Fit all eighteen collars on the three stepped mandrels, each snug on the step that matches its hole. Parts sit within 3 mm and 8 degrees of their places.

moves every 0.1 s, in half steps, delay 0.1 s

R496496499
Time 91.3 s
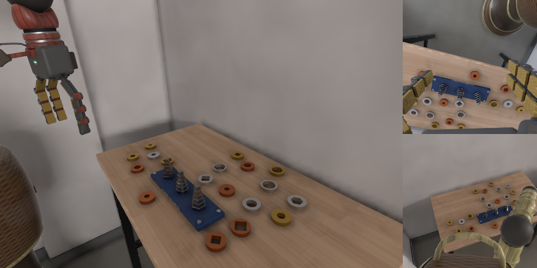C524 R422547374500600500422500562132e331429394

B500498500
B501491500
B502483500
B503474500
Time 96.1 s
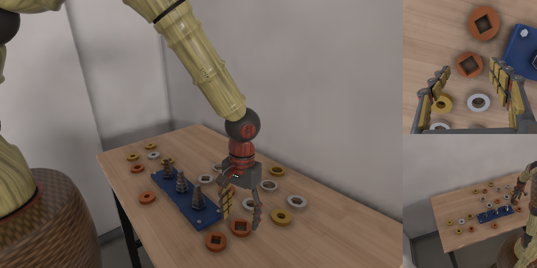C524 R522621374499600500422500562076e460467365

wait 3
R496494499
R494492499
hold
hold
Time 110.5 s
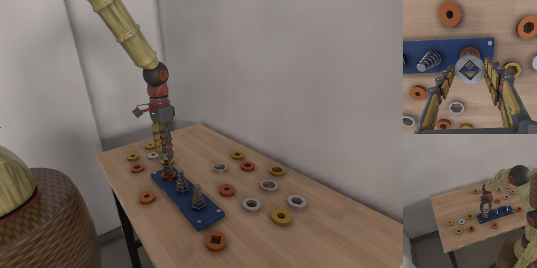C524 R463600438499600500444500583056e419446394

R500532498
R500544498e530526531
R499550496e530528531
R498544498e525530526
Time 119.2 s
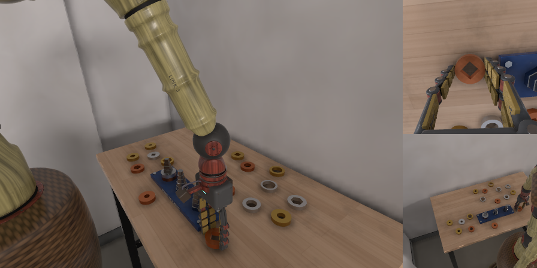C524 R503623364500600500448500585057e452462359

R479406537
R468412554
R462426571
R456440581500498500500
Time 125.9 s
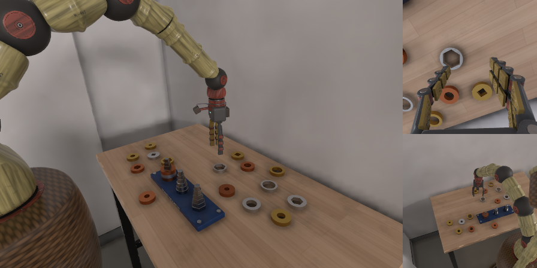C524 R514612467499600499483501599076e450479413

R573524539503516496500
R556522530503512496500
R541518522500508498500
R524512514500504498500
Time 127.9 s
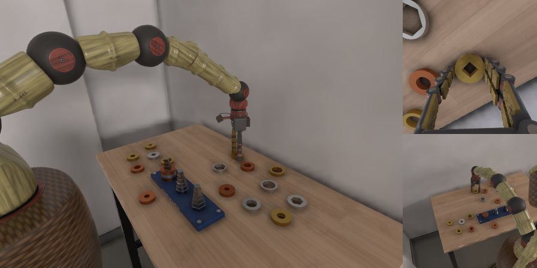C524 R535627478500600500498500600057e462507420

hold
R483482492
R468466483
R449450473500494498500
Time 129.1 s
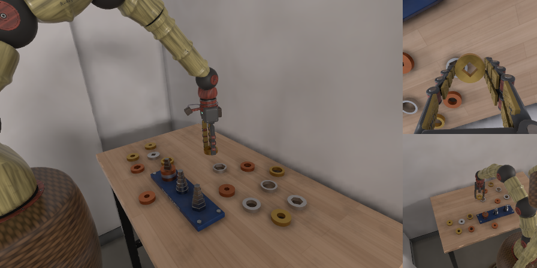C524 R503609460501600500475500597057e442468408

R412464453499476504500
R412466453497476504500
R412468453498478502500
R416472454498480502500
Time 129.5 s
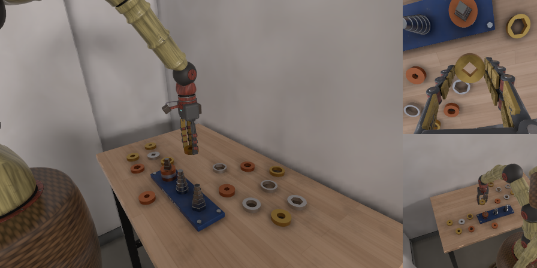C524 R483602450501600500457500590057e430455401

R421478457498484502500
R436488465500488502500
R451496473500492502500
R472502484
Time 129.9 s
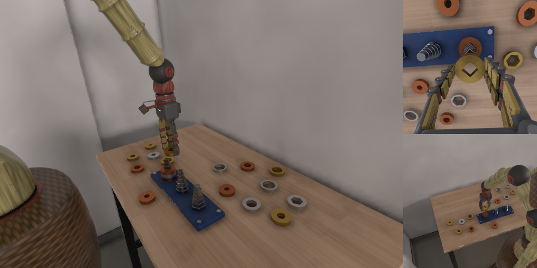C524 R467598441501600500446500584057e419447394

R487504492500498502500
R497502495
R499498496500500500500
hold
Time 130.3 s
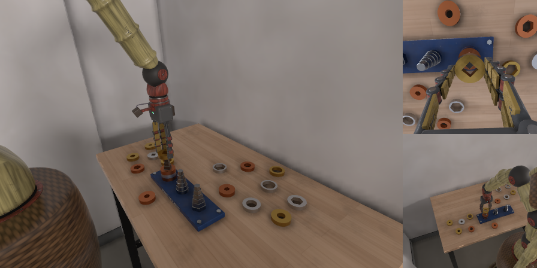C524 R463599439500600500444500583057e418447393

hold
R500514498
R500534498
R500542498
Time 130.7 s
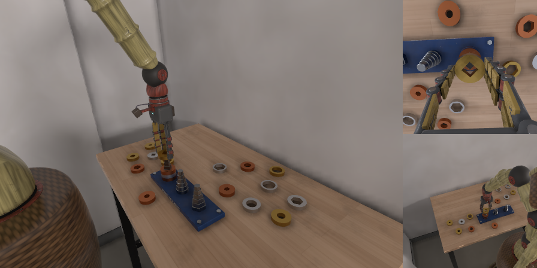C524 R463600439500600500444500583057e418447394

R500534500500500500500
R498524498
R499516496
R499510496
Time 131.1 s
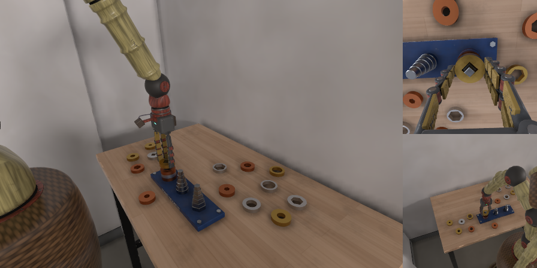C524 R463609439500600499444500583057e422452398

R498510498
R498508498
R500504498
hold
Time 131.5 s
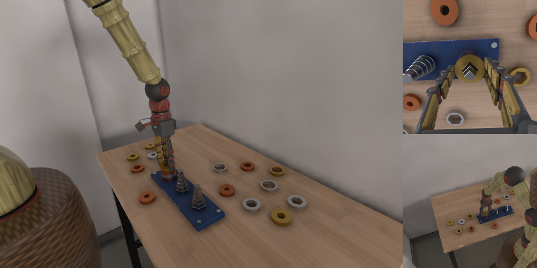C524 R463612439500600499444500583057e424454399

hold
R498498498500500500510
R498498498500500500509
hold
hold
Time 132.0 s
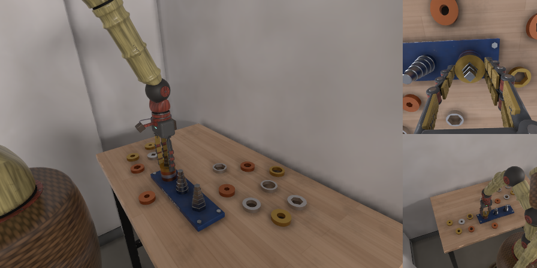C524 R463612439500600499444500583057e424454399

hold
hold
hold
hold
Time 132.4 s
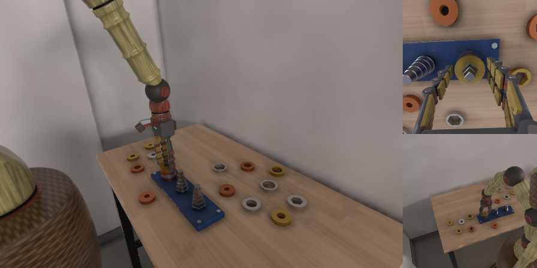C524 R463613439500600499444500583066e424454399

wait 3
R500476500500500500510
R497454504
R490438517
R479438531
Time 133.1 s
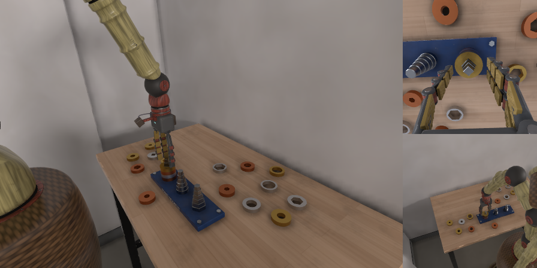C524 R462606440500600499444500583069e422451397

R470452556500498500500
R461474575500496500500
R456498583
R458512585502496500500
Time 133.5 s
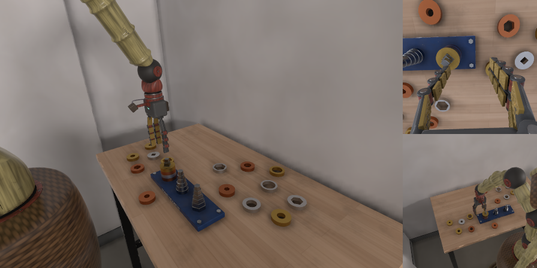C524 R455598453500600499443501582076e415448399

R459526579
R459534575502496500500
R461540573502496500500
R464544572502496500500
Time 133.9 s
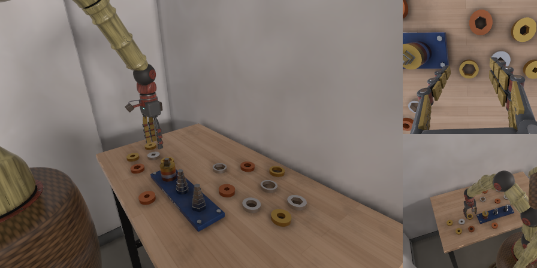C524 R446605471501600499441501581076e412454411

R467548564502496502500
R470550554
R478544539504498501500
R484536524
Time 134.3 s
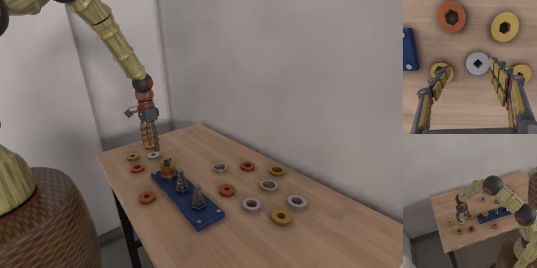C524 R439616485500600499439501579076e411464424

R492524511
R497514504
R500504500
hold
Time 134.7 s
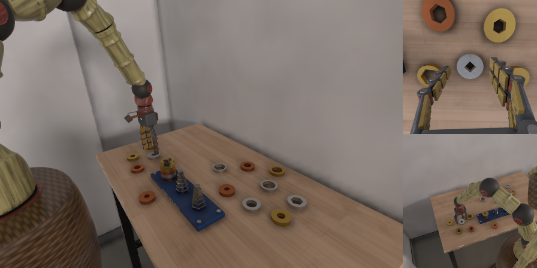C524 R437621488500600500439500579076e411469428

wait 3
R503496496
hold
R503496496
hold
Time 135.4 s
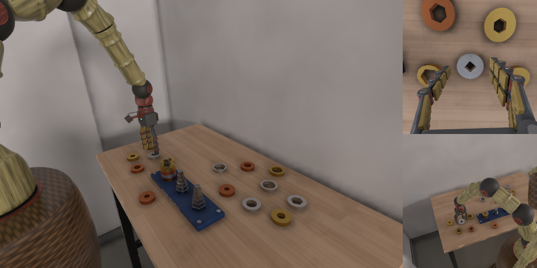C524 R437621488500600500439500579076e411469428

hold
hold
R502514500
R504530503500500500464
R504532501
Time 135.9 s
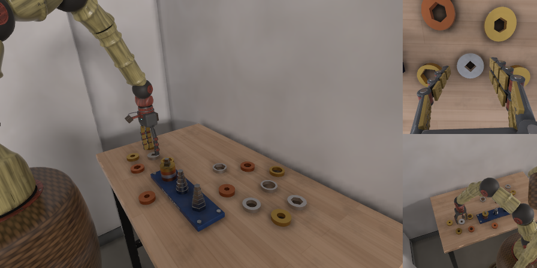C524 R438622488500600500439500579076e412470428

R502518498
R501506496
R499498496
hold
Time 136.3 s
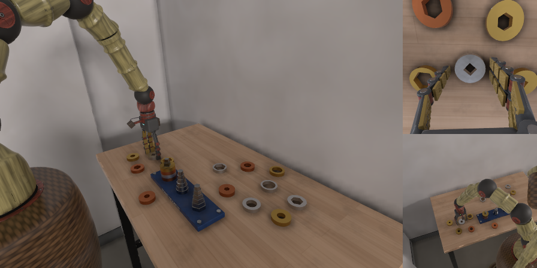C524 R438628489500600500439500579076e413473431

hold
hold
hold
hold
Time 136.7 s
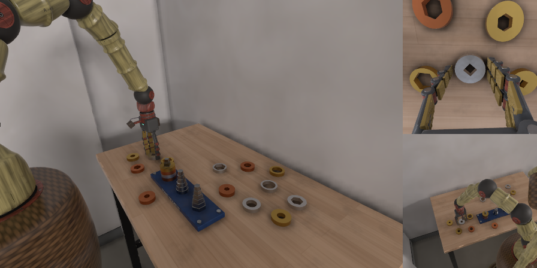C524 R438628489500600500439500579063e413473431

hold
R503476490
R506452483
R515434468
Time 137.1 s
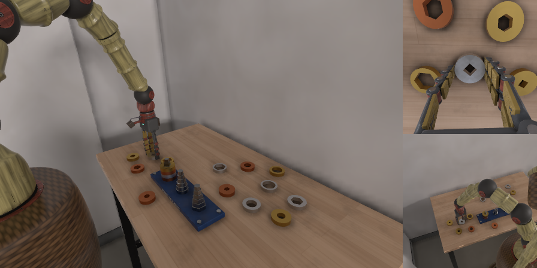C524 R438627488500600500439500579057e413472430

R521430449
R532430432500502500500
R539436423498504500500
R542444415498504500500
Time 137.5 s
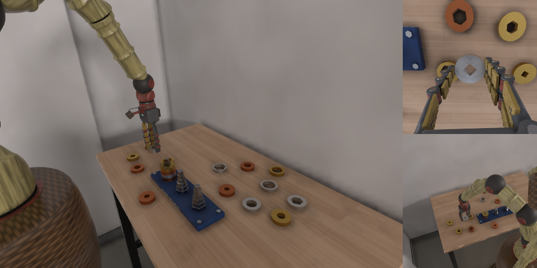C524 R443612478500600501439499579056e413460419

R543450411498504500500
R543456407498506500500
R543460407
R543470409498504500500
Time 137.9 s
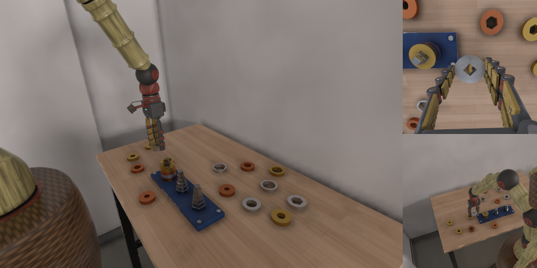C524 R452601460500600501442499581056e414451404

R540478417
R532492430498502500500
R524502447
R515508468
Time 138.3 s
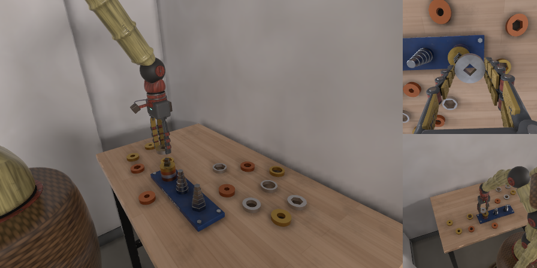C524 R461597443500600501444499583056e416446393

R508508485
R501504494498502500500
hold
hold
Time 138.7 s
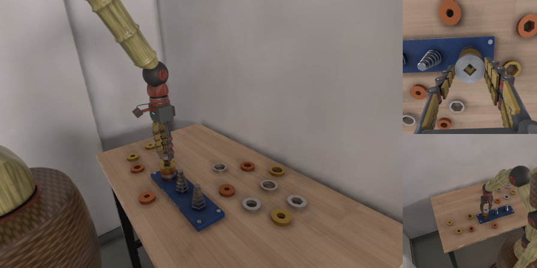C524 R463599438500600500444500583056e418447393

R500496498
R500500498
R500510498
R498518498
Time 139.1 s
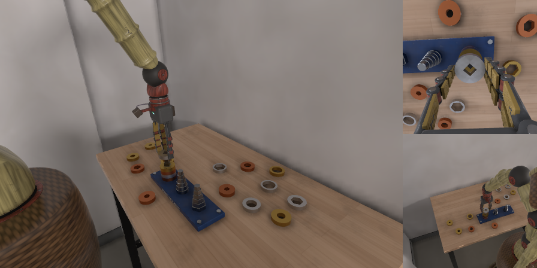C524 R463599438500600500444500583056e418447393

R498522498
R498522498
R499518496
R498514498
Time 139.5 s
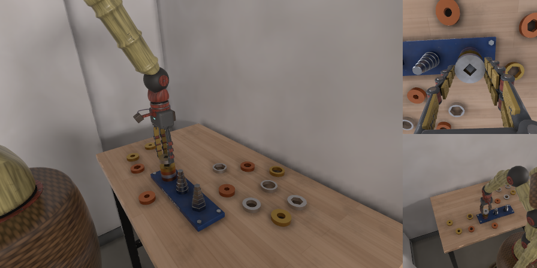C524 R463605439500600500445500583056e420450395

R498514498
R501514496
R500508498
R500502498
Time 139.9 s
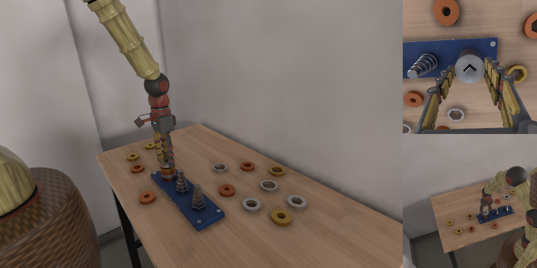C524 R463608438500600500444500583056e422452397

hold
hold
R500498498500500500510
hold
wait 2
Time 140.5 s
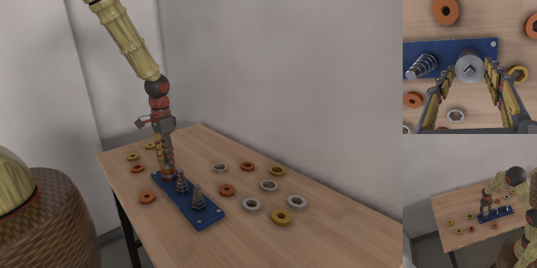C524 R463609439500600500444500583056e422452397

hold
hold
hold
hold
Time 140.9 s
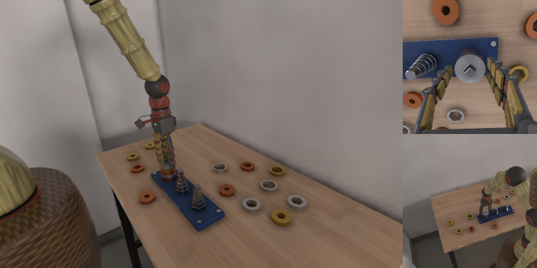C524 R463609439500600500444500583067e422452397

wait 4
R498498498
hold
hold
hold
R497474504500500500509
R492452511
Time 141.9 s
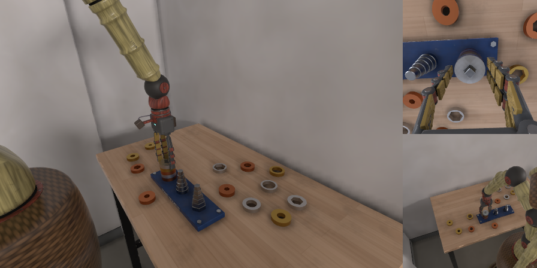C524 R463609439500600500444500583067e422452397

R483444536500498498500
R469452558500494500500
R462468581500492500500
R458488595500490502500
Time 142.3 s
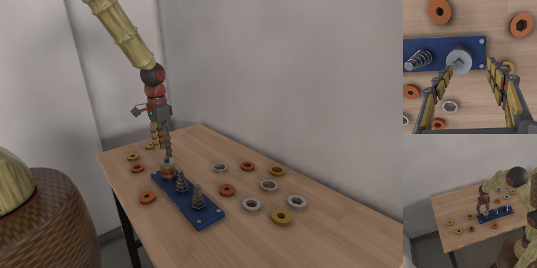C524 R459599446501600500443501582069e416448397

R456506599500486502500
R458514599502484500500
R456520595502484500500
R457526593502484502500
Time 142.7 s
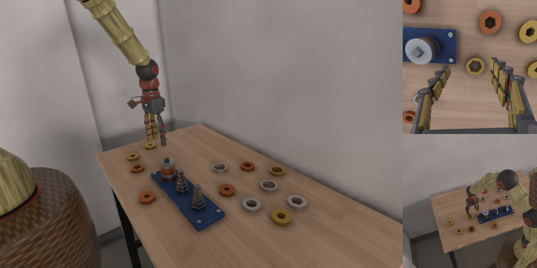C524 R450600468501600499435501576076e412452408

R459532593502484502500
R459534593502484500500
R459536591504484501500
R459540589504486501500
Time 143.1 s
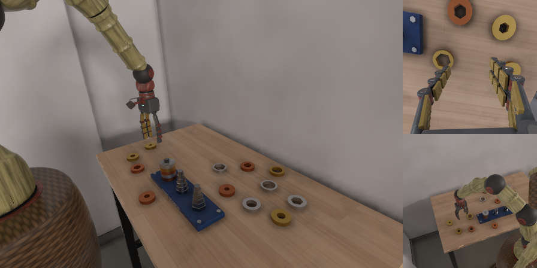C524 R440606489501600499427501568076e410461423

R464540584502488500500
R467540574502488500500
R473536559
R480530542504496501500
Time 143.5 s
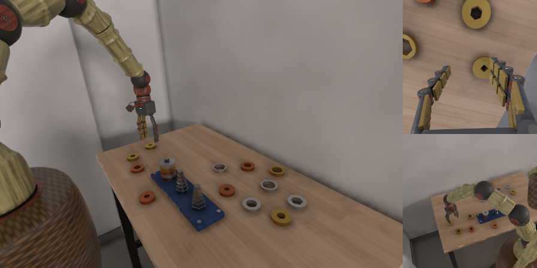C524 R433614506501600499421501562076e407473436

R490518525504496501500
R497510510
R498504502
Re506510517
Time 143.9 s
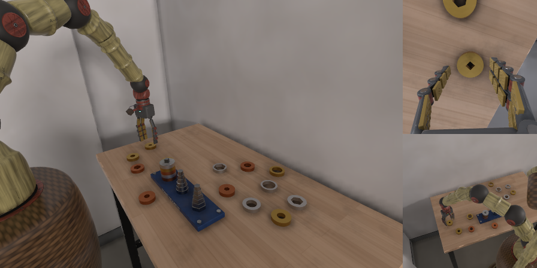C524 R429621514500600500419501558076e406479440

hold
hold
R503514496
R502530498500500500464
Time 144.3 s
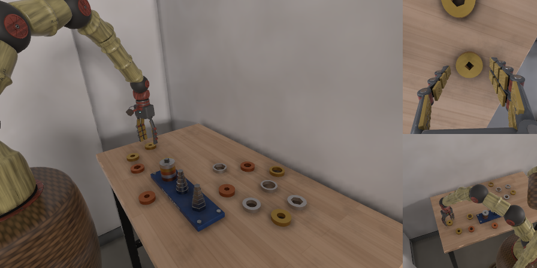C524 R428621515500600500419500558076e406479441

R500530498
R500516500
R501506496
hold
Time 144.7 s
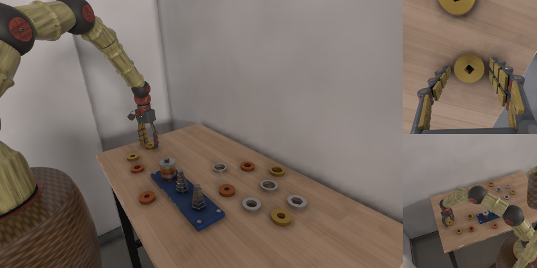C524 R429627515500600500419500558074e406483443

hold
hold
hold
hold
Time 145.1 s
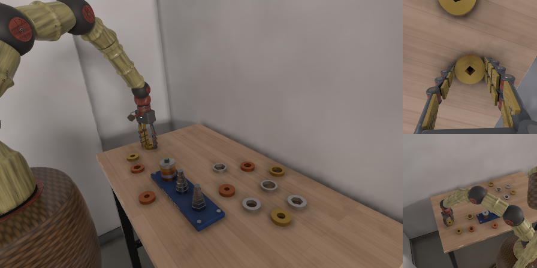C524 R429628515500600500419500558057e406484443

hold
R500494498
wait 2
R506476485
R512458471
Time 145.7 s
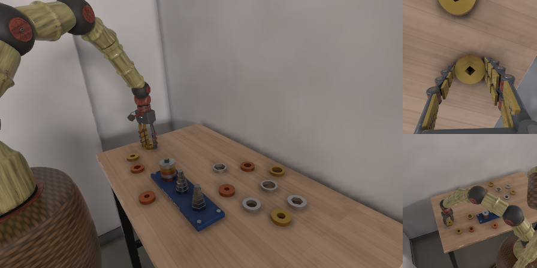C524 R429628514500600500419500558057e406484443

R521446450500504500500
R528446431500506500500
R534448418500508500500
R537450410498512500500
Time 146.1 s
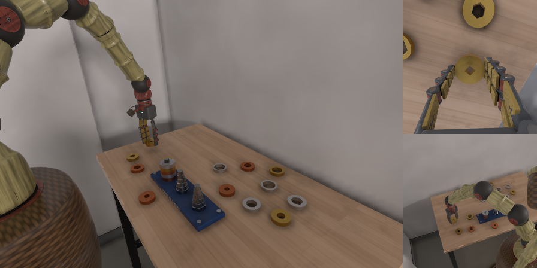C524 R434617503501600501421500561057e408473435

R539454409498514502500
R540458407498514502500
R540460405498514500500
R540462405498516498500
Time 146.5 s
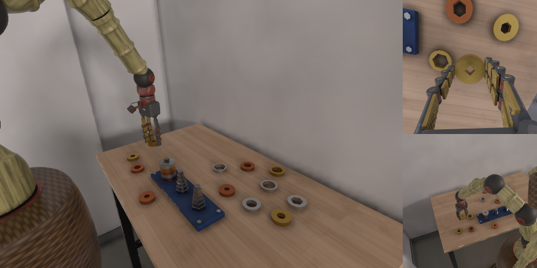C524 R443608484500600501427499569057e411461422

R542464403498516500500
R542466403498516500500
R542468403498514500500
R542472403498514500500
